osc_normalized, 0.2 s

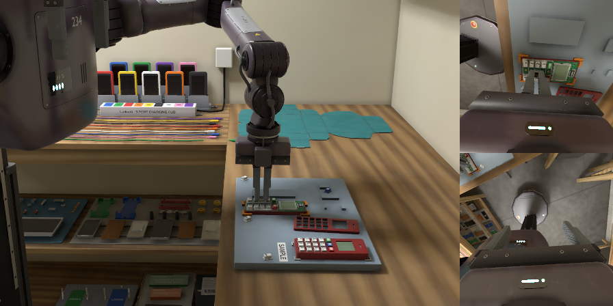R 229 -105 401, 0 0 -100, 0 -100 0, 110. L 432 227 52, 0 0 -100, 97 25 0, 8. Base. Camera 697 -893 530, -27 91 -32, 96 29 0

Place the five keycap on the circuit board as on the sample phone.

[0.000, 0.000, 0.000, 0.000, 0.000, 0.000, -1.00, 0.003, 0.003, -0.034, -0.002, 0.001, 0.016, 0.91, 0.000, 0.000, 0.000]
